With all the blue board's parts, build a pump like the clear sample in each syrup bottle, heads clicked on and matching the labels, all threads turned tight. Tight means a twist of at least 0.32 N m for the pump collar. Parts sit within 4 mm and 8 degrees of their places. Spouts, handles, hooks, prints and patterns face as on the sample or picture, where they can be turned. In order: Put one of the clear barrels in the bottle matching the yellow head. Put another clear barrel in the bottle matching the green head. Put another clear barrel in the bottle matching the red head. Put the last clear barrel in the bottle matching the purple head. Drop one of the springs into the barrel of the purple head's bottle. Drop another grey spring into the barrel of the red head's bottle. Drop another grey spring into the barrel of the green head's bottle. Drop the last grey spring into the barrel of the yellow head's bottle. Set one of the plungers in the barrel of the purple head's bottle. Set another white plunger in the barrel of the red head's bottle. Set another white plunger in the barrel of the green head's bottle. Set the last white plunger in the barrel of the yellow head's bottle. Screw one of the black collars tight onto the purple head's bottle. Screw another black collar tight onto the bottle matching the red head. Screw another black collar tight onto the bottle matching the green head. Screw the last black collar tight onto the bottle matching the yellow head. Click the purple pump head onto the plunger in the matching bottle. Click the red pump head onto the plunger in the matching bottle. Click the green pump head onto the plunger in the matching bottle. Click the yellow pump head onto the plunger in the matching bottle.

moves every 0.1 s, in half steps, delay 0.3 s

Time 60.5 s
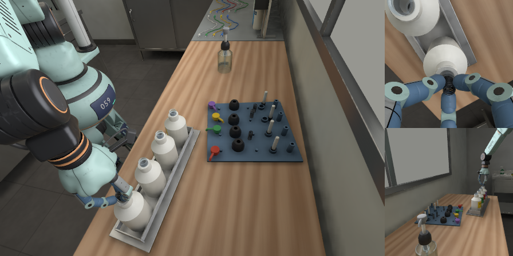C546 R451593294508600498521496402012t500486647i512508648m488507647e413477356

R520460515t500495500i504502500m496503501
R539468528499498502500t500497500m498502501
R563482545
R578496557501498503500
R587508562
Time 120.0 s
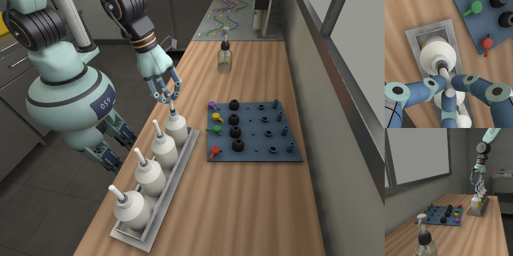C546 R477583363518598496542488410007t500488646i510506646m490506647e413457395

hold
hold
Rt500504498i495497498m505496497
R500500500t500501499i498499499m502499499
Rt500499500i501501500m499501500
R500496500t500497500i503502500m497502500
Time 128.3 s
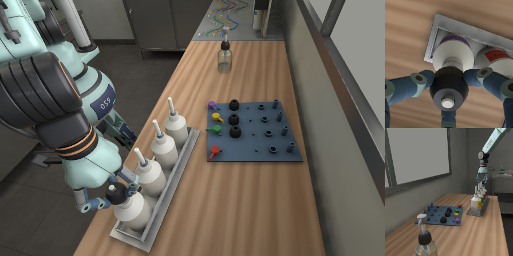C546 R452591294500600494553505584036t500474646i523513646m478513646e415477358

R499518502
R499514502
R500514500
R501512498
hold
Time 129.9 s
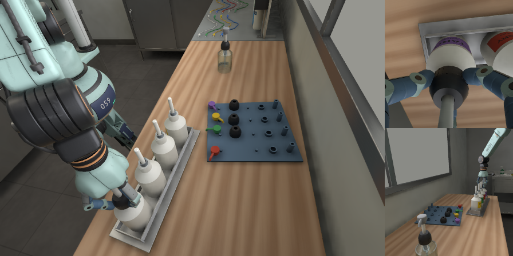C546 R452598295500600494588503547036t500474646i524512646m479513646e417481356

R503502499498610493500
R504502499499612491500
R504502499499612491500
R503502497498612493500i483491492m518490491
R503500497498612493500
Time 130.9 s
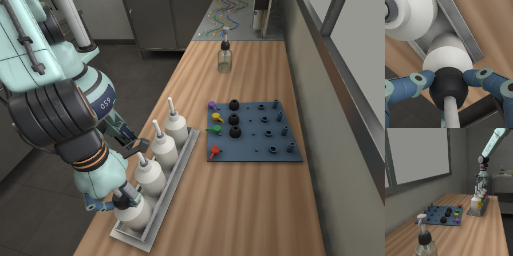C546 R451599295499600495500495400036t500474645i522513646m477512647e417481355

R503500497496612492500
R503500497496612492500
R503500497496612492500
R503500497496610492500t500512496i482489491
R503498497496608492500
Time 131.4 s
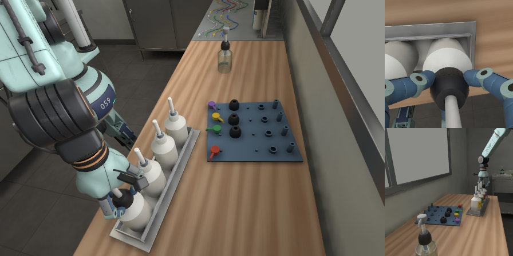C546 R452599295499600495414496449036t500475645i523514647m477513646e417481355

R503498497498604493500
R503498497498584495500
R503498499497558497500
R503498499498532499500
R503498499498512499500
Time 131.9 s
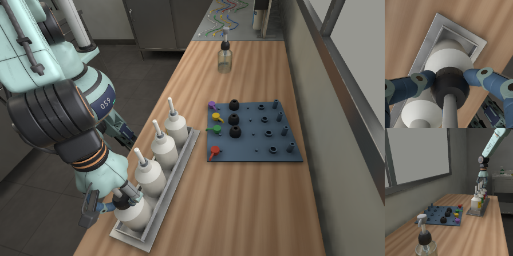C546 R452599295500600495411502546036t500475646i523514647m478514646e417481355

hold
hold
Rt500509496i485492493m512491495
R501498496500500500500t500503499i495497498m504497499
R501500496506500500500t500499500i501500500m499500500
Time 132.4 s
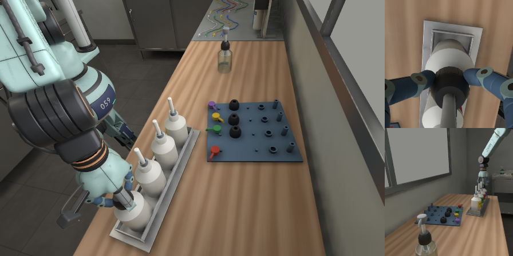C546 R452599295500600494427504568036t500475646i524513647m478513646e417481356

R501504498510496501500t500497500i503501500m498501500
R501504498508478501500t500495500i504502500m496502500
R499502497504454501500t500492500i506504499m493503500
R498500499500426500500i504503499m493503500
R500500500500404500500m496502501
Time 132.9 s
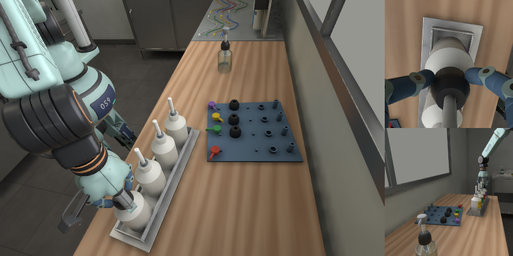C546 R452599295500600499425500566041t500473646i526515647m476515646e417482354

R500500500500394500500
R500500500502392501500
R500500500502392501500t500500501
R500500500502392501500m500499500
R500500500502392501500
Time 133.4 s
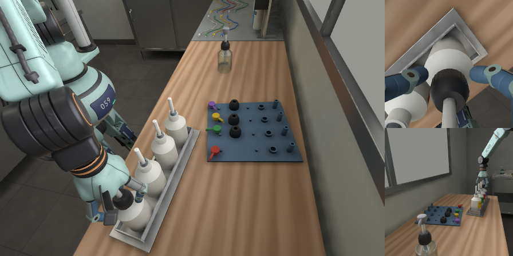C546 R452599294500600499400500492054t500465646i530518646m470518647e417483354

R500500500500390500500
R500500500501390498500
R500500500502392501500
R500500500502390501500
R500500500502390501500
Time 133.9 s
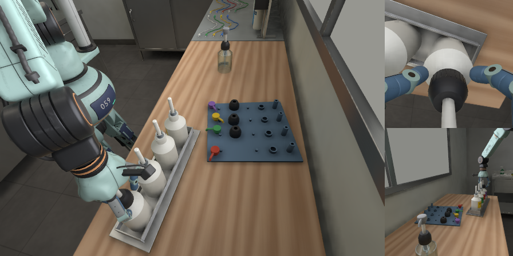C546 R452599294500600499455499410054t500465647i530518646m470517647e417483354

R500500500502390501500
R500500500500392500500
R500500500500392500500
R500498500502392501500
R500500500502390501500
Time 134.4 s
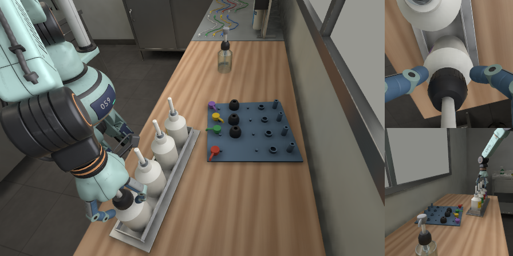C546 R452599294500600500554500416054t500465647i530518646m470517647e417483353

R500500500502390501500
R500500500500390500500
R500500500500392500500
R500500500502392501500
R500500500502392501500
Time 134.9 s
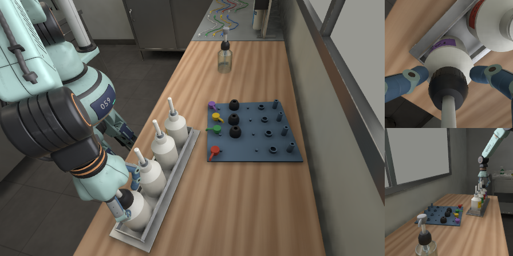C546 R452599294500600500600500503054t500465647i530518646m470517647e417483353

R500500500500392500500
R500500500500400500500t500506500i496498501m505498500
R500500500500420500500
R500500500500442500500t500506500m505497500
R500500500500468500500t500506500i495497500m505497500
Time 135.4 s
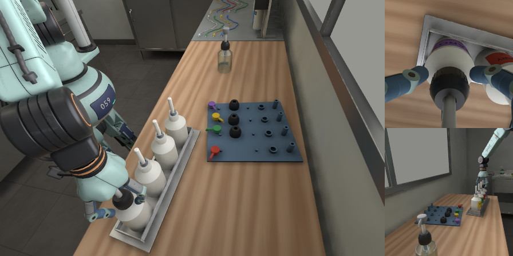C546 R452599294500600500551500586054t500466647i530518646m470517647e417483353

Rt500506500i495497500m505497500
Rt500506500i495497500m505497500
Rt500502499i498499499m501499499
Rt500507497i492495496m508495496
Rt500512495i485491493m515492493
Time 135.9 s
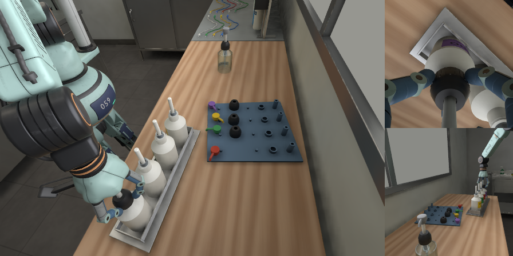C546 R452599294500600500516500599039t500474648i525515648m477513647e417483354

Rt500516493i480488491m519489491
Ri481489491
R500498500500504500500
R500498500500522500500
R500498500500546500500
R500498500500574500500
R502498501500596500500
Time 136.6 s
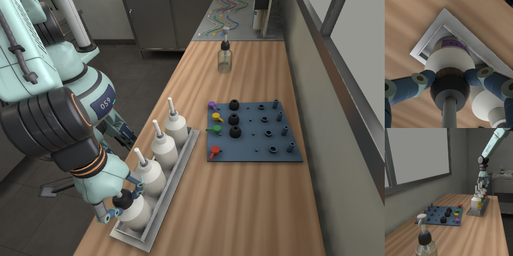C546 R452599294500600500520500598036t500475647i524514647m478513646e417483353

R502498501498608499500
R502498501498610499500
R502498501498610499500
R502498501500610500500
R502498501500608500500
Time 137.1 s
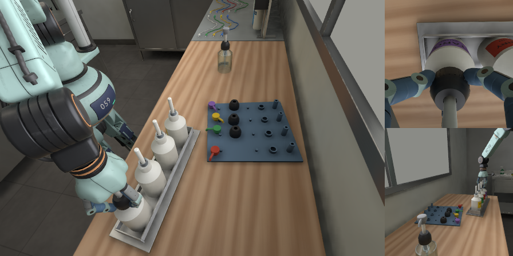C546 R452600294500600500584500554036t500475647i524513647m479513646e417483353

R502498501498610499500
R502498501498610499500i481491492m516490492
R504498501498610499500
R504498499498610499500
R503496499498610499500
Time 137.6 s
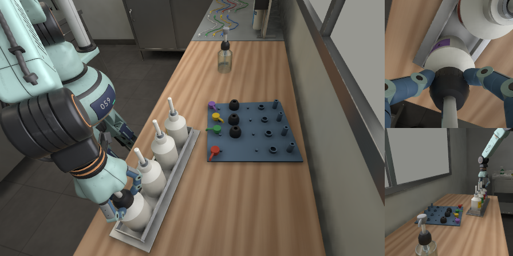C546 R451600294499600500590500456036t500474647i524513646m478512646e417483353

R503496499498608499500
R503496499498610499500
R503496499498610499500
R503496499498608499500
R503496499498610499500
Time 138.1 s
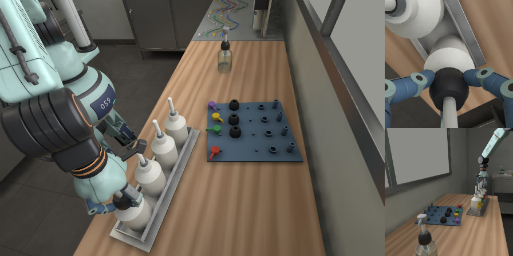C546 R451600295499600500498500400036t500474647i523513646m477512647e417483353

R503496499498610499500t500516493i484489492m519490491
R503496497498610499500
R503496497498610499500
R501496498498610499500
R501496498497610501500
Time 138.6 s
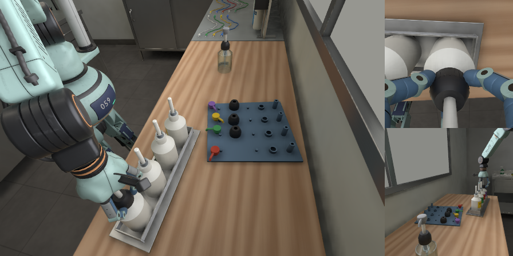C546 R452600295500600500419500441036t500475646i523514646m477512647e417483353

R501496498497606501500
R501496498498602499500
R501494498498584499500
R501494498498558499500
R501496498500530500500
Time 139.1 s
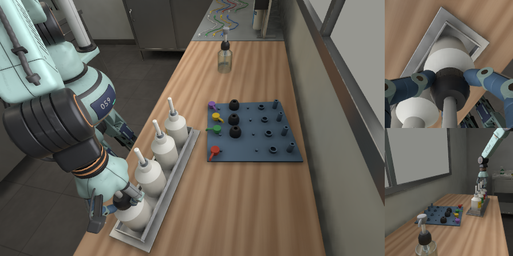C546 R452600295499600500407499538036t500475646i523514647m478513647e417483353

hold
R501494498500502500500
hold
hold
Rt500511496i486491494m513491494
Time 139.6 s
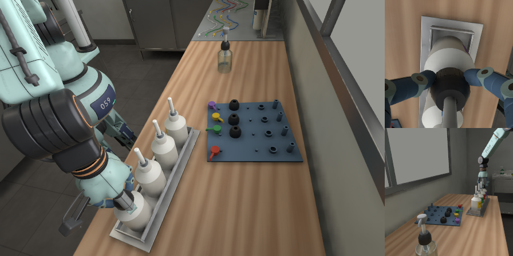C546 R452600295500600500427500569036t500475646i524514647m478513647e417483353

Rt500504499i495497498m505497498
R500496500t500499500i501500500m499501500
R500500500498494499500t500497500i503501500m497502500
R498500499500476500500t500495500i504502500m496502500
R498500499500454500500t500492500i507503500m493503500
R500502500500426500500i504502500m495503500
R500502500502406501500m497502500
R500500500502396501500
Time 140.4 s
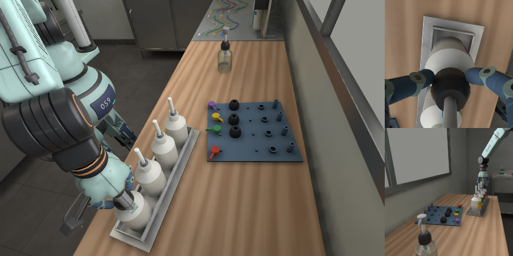C546 R452600294500600500422500563043t500472647i526515647m475515647e417483353

R500500500500390500500
R499500502500390500500
R499500502502390501500
R500500500502392501500
R501500498500392500500
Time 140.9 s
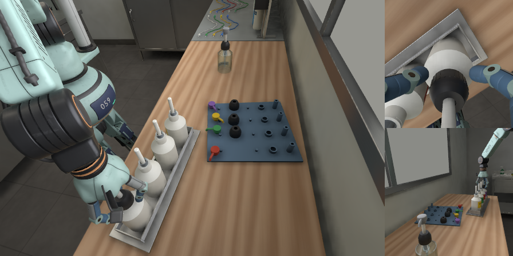C546 R452600294500600500402500482053t500466647i530517647m470518647e417483353

R500500500500390500500
R500500500502390501500
R500500500502390501500
R500500500502390501500
R500500500502390501500
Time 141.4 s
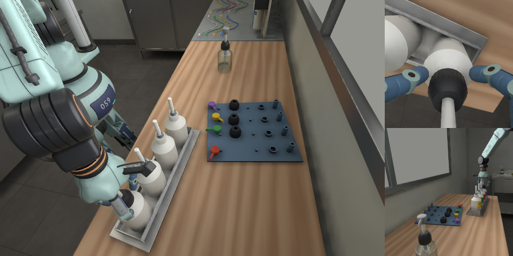C546 R452600294500600499464499407053t500466647i530517647m470518647e417483353

R500500500500390500500
R500500500500392500500
R500500500502390501500
R500500500502390501500
R500500500502392501500
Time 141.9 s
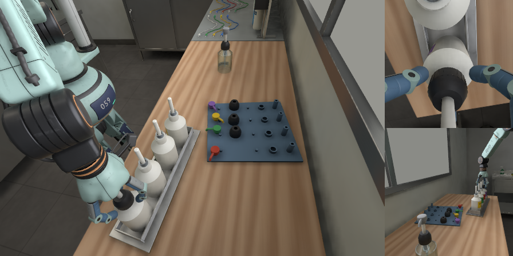C546 R452600294500600500562500421053t500466647i530517647m470518647e417483353

R500498500500392500500
R502500501500390500500
R500500500502390501500
R500500500502390501500
R500500500500392500500
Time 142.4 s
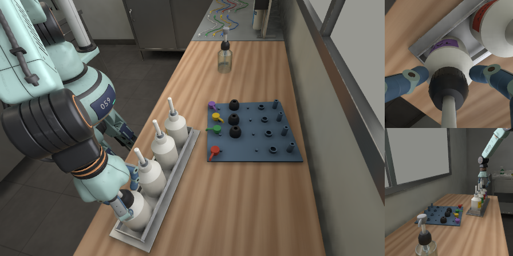C546 R452600294500600500599500512053t500466647i530517647m470518647e417483353

R500500500500400500500t500505500i494497500m505497500
R500500500500418500500
R500500500500442500500t500505500m505497500
R500500500500470500500t500505500i494497500m505497500
R500500500500490500500t500505500i495497500m505497500
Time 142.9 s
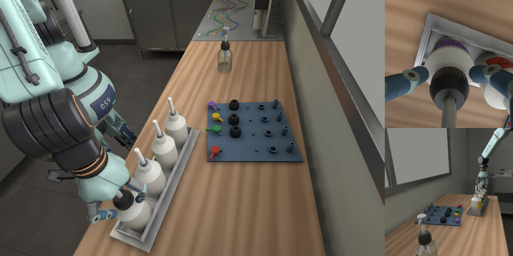C546 R452600294500600500543500590052t500466647i530517647m471517647e417483353

Rt500505500i499499499m505497499
R500500500500504500500t500501499i497497498m502498499
R500500500500522500500t500511496i485490493m514492494
R500500500500542500500t500518492i475485487m523486488
R501500498500568500500t500519492i474486487m523486487
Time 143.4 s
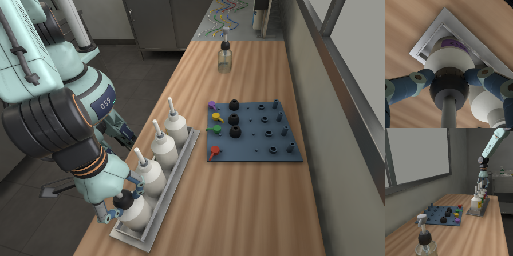C546 R452600295500600499517501599039t500473647i524515648m477514647e417483353

R501498498500590500500
R500498500498600499500
R500498500498604499500t500521490i472485484m524484485
R500498500500606500500t500523489i469484482m527483483
R500498500500606500500t500526487i467482479m530482480
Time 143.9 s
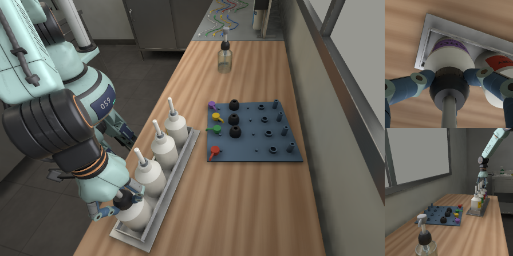C546 R452600294500600500561500579036t500474646i523513647m479513646e417483353

R502498501498604499500
R502498501498596499500
R502498501500578500500t500523489i470485483m527483483
R502498501500552500500t500526487i468483480m530482480
R502496501498528499500
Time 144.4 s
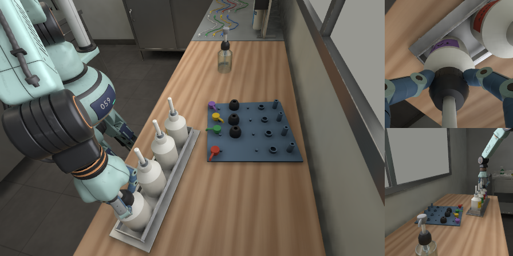C546 R452600294500600500599500484035t500474646i523513646m479512646e417483353

hold
hold
R502498501500522500500
R502498501500548500500
R502496501500574500500
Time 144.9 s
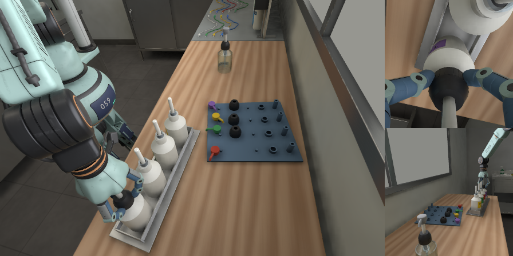C546 R451600294500600500588500452035t500474646i522513646m479512646e417483353

R502496501498590499500
R502496501498580499500
R503496499498558499500
R503496499500530500500
hold
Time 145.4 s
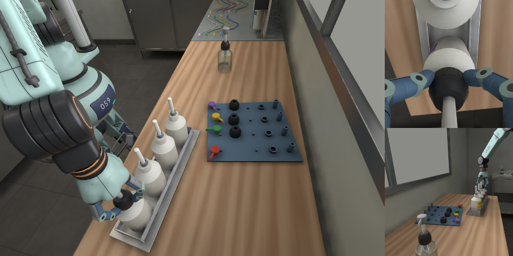C546 R451600294500600500553500415035t500474646i522513646m479512646e417483353

hold
R504496499498522499500
R504496499498548499500
R503496499498574499500
R503496499498592499500
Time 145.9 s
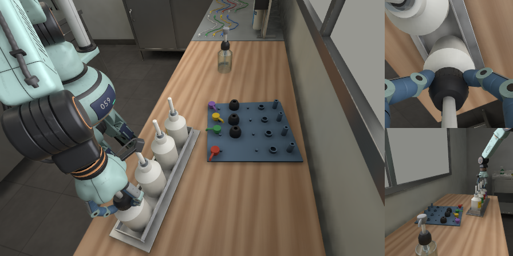C546 R451600294500600500529500404035t500474646i522513646m478512646e417483353

R503496499498582499500
R503496499498556499500
R503496499500530500500
hold
hold
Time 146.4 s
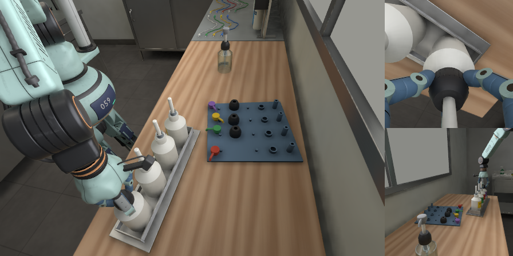C546 R451601295500600500464500407035t500474646i522513646m478512647e417483353

R504496499498522499500
R504496499498548499500
R503496499498574499500
R503496497498592499500
R503496497500582500500i465486480m528478480
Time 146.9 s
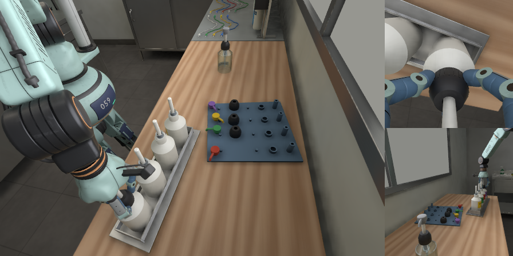C546 R451601295500600500443500418035t500475646i523513647m479513647e417483353

R506496496500560500500i463490480m524475480
R505494493498534499500i460493479m520472481
Ri458495479m518470481
R503496492i458496479m518468481
Ri459498480m520466480
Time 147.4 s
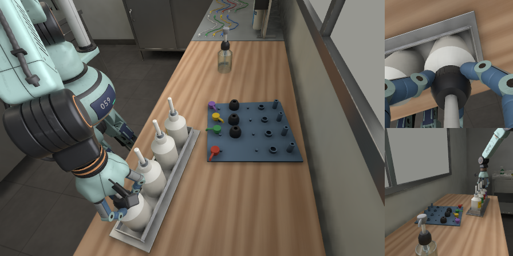C546 R451601296500600500405500468036t500475646i529506646m487520645e417483353

Ri460499480m520465479
hold
Rt501522489i463497481m521467479
R501494498t500511496i482498494m510483494
Rt500499500i501500500m500501500
R501492498t500497500i502501500m498501500
R501490498t500496500i504503500m496502500
R500480500t500492500i507508500m491501500
